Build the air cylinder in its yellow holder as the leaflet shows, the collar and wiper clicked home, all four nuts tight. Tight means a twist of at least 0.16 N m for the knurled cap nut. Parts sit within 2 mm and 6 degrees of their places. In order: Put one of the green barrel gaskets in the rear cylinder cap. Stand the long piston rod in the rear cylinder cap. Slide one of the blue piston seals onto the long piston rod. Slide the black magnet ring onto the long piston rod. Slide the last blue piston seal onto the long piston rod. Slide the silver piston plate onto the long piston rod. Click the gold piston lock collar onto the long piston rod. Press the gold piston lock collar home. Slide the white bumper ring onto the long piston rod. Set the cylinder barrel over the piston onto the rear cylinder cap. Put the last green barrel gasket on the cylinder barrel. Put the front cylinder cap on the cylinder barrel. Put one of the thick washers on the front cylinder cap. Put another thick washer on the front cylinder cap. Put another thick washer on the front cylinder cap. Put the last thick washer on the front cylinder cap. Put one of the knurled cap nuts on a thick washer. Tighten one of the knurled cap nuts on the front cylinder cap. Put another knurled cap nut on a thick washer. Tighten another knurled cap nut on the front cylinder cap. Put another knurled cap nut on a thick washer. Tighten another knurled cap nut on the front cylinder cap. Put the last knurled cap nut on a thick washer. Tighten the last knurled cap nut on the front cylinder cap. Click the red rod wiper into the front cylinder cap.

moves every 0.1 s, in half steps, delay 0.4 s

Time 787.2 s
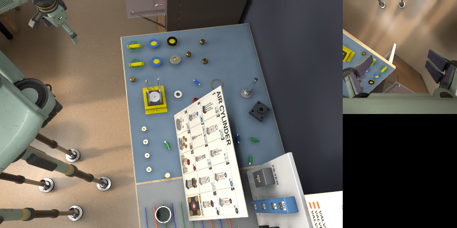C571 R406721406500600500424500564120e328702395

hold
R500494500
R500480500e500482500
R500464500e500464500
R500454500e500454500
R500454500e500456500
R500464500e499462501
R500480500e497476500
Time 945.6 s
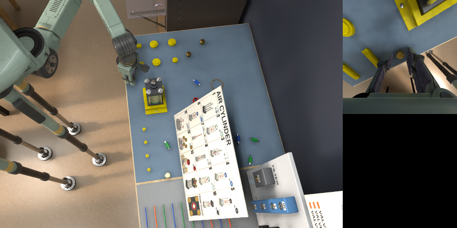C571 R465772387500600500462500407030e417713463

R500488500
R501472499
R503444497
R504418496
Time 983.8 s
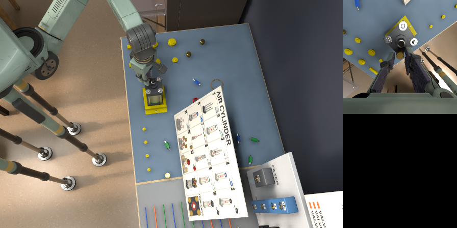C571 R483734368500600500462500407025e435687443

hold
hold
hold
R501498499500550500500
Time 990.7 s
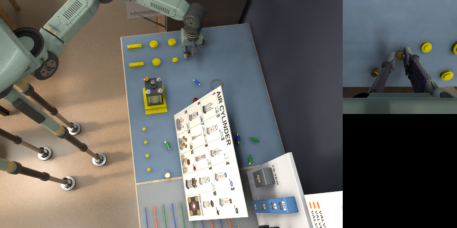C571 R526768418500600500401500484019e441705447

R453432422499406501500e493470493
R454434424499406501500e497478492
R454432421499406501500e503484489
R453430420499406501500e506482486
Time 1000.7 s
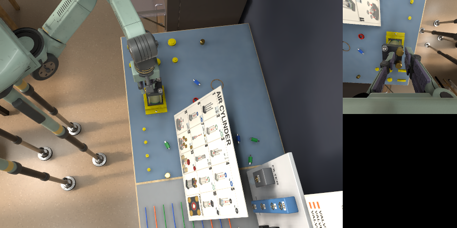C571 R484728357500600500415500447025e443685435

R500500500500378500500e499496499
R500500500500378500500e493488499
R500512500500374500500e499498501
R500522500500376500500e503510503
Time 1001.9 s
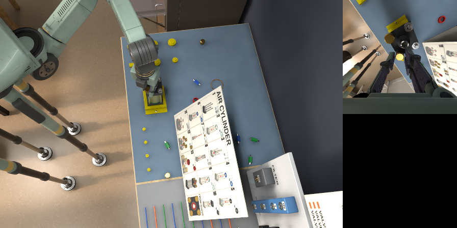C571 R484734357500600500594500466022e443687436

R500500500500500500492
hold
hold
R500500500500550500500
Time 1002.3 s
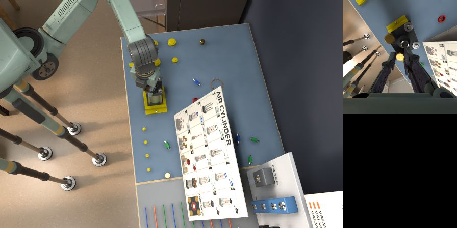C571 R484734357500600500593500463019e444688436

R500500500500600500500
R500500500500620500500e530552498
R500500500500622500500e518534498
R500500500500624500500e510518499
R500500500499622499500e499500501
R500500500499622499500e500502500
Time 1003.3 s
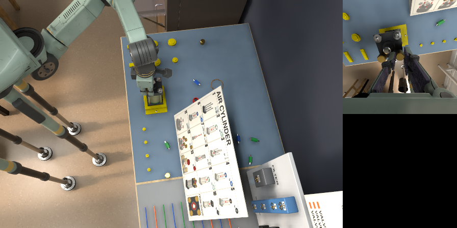C571 R484734357500600500475500403019e448696436

R500500500500622500500e501502499
R500500500500620500500e499498501
R500500500500622500500e500500500
R500500500500624500500e499498501
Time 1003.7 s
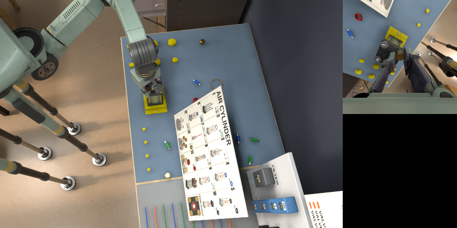C571 R484734357500600500409500460019e448696436

R500500500500614500500e500500500
R500498500500572500500
R500498500500528500515
R500498500500506500505
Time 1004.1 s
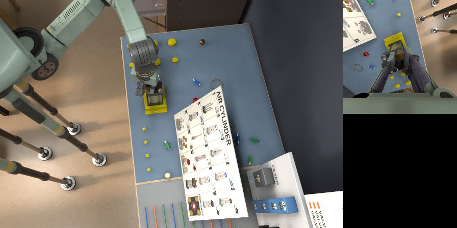C571 R484734357500600500411500545019e448696436

hold
hold
R500500500500490500500
R500490500500450500500
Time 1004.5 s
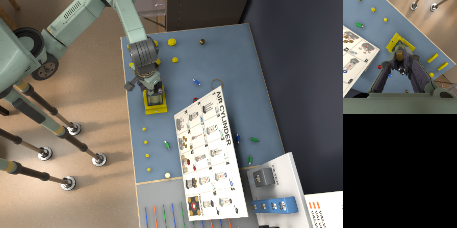C571 R484734357500600500430500572024e449697436

R499478501500404500500
R500470500500380500500
R500472500500374500500e479456496
R500484500500376500500e489478497
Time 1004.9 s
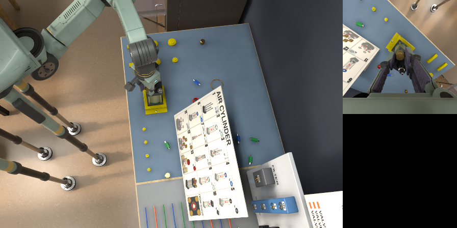C571 R484733356500600500421500561025e448695436

R500494500500374500500e494490500
R501500501500374500500e499500501
R501500501500378500500e503506500
R500500500500376500500e500502500
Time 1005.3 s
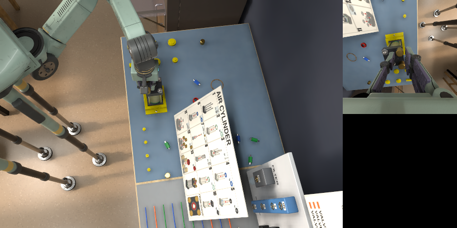C571 R484728356500600500402500479025e443686435

R500500500500374500500e500500500
R500500500500376500500e497496500
R500502500500378500500e494492500
R500512500500376500500e499498501
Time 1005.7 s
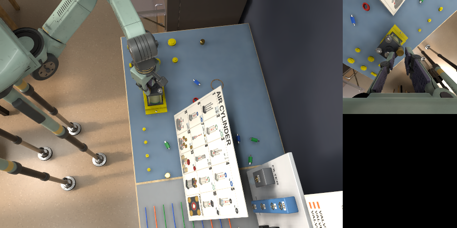C571 R484728357500600500456500410025e443686435

R500522500500374500500e500506506
R500530500500376500500e501510504
R499528501499386501500e507520504
R500516500499426501500e510522504
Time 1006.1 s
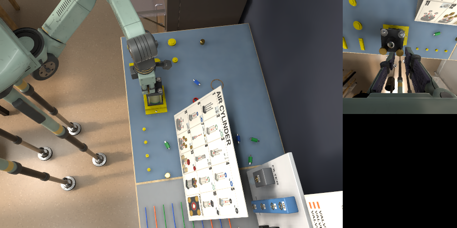C571 R484729357500600500543500410025e443685435

R500506500500470500488e507512501
R500500500500498500500
R499500499500506500500
R500498500500506500500
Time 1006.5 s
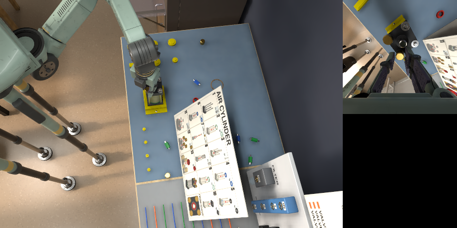C571 R484734357500600499593500464025e444688436

hold
hold
hold
hold
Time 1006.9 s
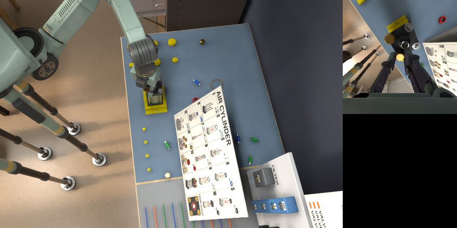C571 R484734357500600500593500464020e444689436

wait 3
R501498499500550500500
R501498499500600500500
R500498500500622500500e528554500
R499498499499624499500e514528500
R499498499499626499500e507512499
R499496499500624500500e499498501
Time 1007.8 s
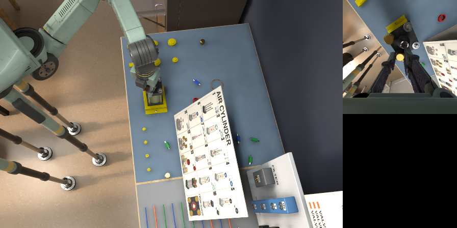C571 R484734357500600500583500444020e446693436

R500496500500622500500e499496499
R500496500500622500500e500500500
R500496500500624500500e497494500
R499496499500624500500e501502499
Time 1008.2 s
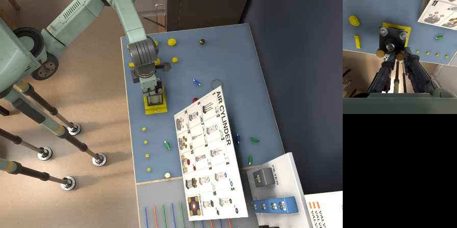C571 R484734357500600500508500400020e448697436

R500496500500624500500e499498501
R500496500500626500500e500500500
R499496501500622500500e499498501
R499496501500624500500e497494500
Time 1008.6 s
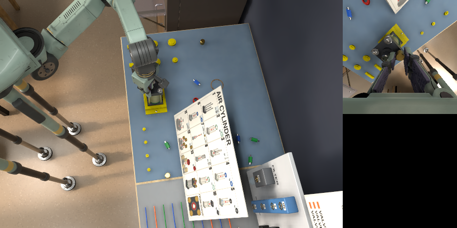C571 R484734357500600500428500430020e448697436

R500496500500622500500e501500499
R500496500500616500500e497490497
R500496500500576500500
R500496500500528500515e494488500
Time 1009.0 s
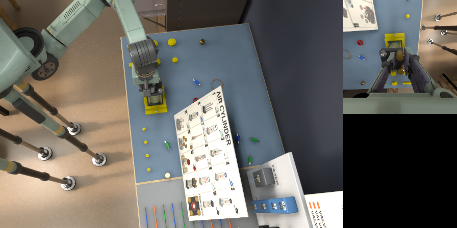C571 R484734357500600500401500512020e448696436

R500496500500506500505
hold
hold
R500500500500490500500
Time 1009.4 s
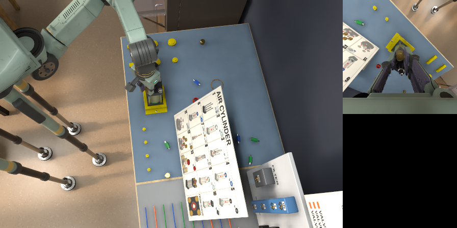C571 R484734356500600499430500571020e448695436

R500490500500450500500
R499478501500406500500
R499470501500380500500e476448493
R500472500500376500500e484466493
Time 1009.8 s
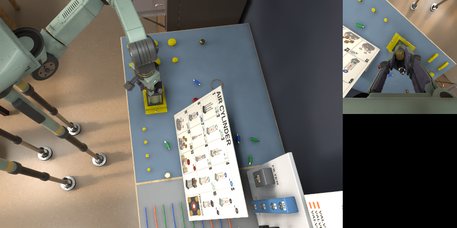C571 R484734357500600500428500570025e447694436

R500484500500376500500e499492496
R500494500500376500500e504504499
R500500500500378500500e499494499
R500500500499376501500e497496500
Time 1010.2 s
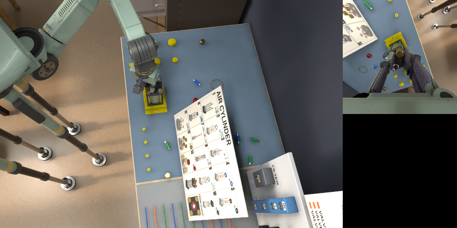C571 R484729357500600500401500511025e443686435

R500500500500374500500e499498499
R500500500500374500500e499498499
R500500500500374500500e501500499
R500502500500378500500e504504499
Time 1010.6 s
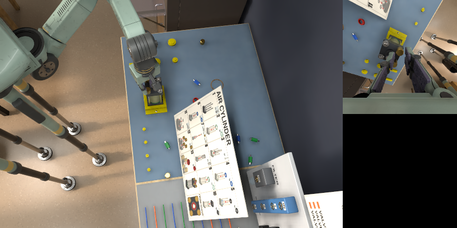C571 R484728357500600500429500430025e443685435

R500512500500376500500e499500501
R500524500500376500500e500506503
R500528500500376500500e503512506
R500528500499384501500e503512506
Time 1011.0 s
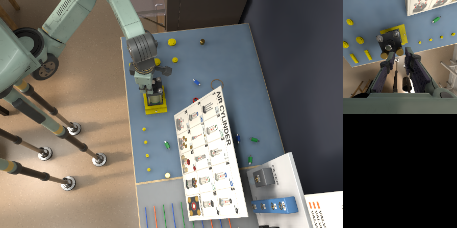C571 R484728357500600500522500402025e443685435

R500518500499424501500e500504503
R500506500500470500488
R500500500500500500500
R500500500500508500500
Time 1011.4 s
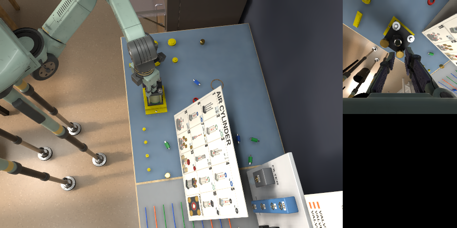C571 R484733357500600500584500446025e443687436

hold
hold
R500500500500500500492
hold
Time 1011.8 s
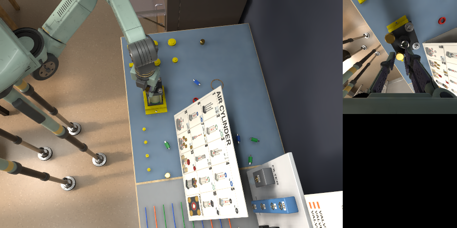C571 R484734357500600500593500464020e443687436

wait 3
R500502500
hold
hold
R500502500500550500500
R500502500500600500500
R500502500500624500500e530556501
R500502500500624500500
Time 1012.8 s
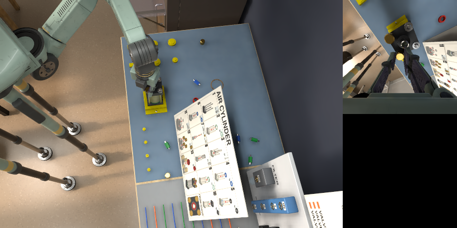C571 R484734357500600500592500461019e443687436

R500502500500624500500e511524500
R500502500500622500500e499498501
R500502500500624500500e500504503
R500502500500624500500e499498501
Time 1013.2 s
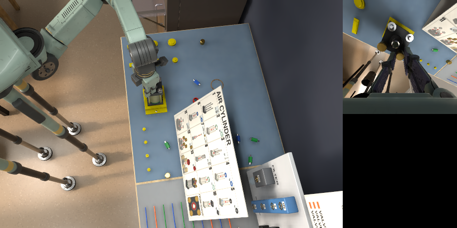C571 R484734357500600500540500408019e448697436

R500502500500624500500e500502500
R500502500500626500500e499498501
R500502500500622500500e499498501
R500502500500622500500e500500500
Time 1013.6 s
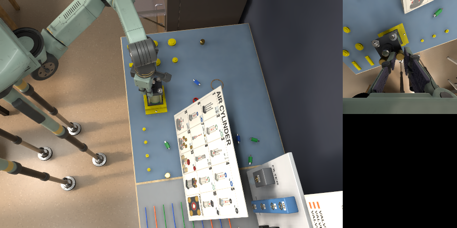C571 R484734357500600500444500417019e449697436

R500502500500624500500e497496500
R500502500500624500500e501506501
R500502500500624500500e499498501
R500502500500614500500
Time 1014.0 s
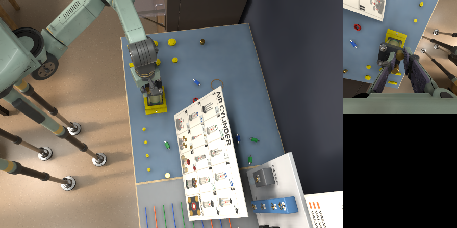C571 R484734357500600500402500479019e448696436

R500502500500576500500
R500500500500528500515
R500500500500504500505
hold
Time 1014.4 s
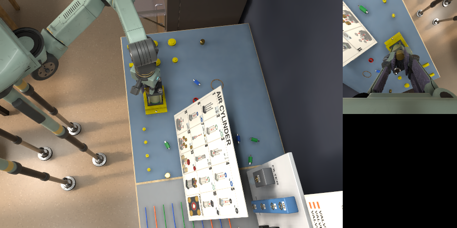C571 R484734357500600500421500562019e449697436

hold
R500498500500492500500
R500488500500450500500
R499478501500404500500
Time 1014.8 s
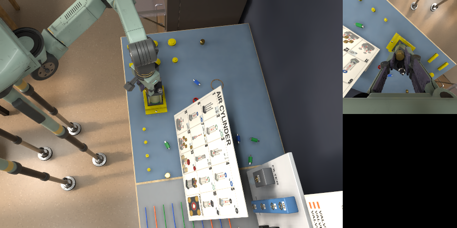C571 R484734357500600500430500571025e449699436

R500470500500382500500
R500470500500376500500e473444493
R500482500500376500500e480462494
R500494500500376500500e493488499
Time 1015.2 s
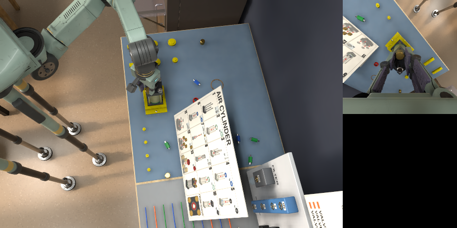C571 R484731357500600500406500533025e447694436

R500498500500374500500e500500500
R500500500500376500500e499500501
R500500500500376500500e501502501
R500500500500374500500e503506503
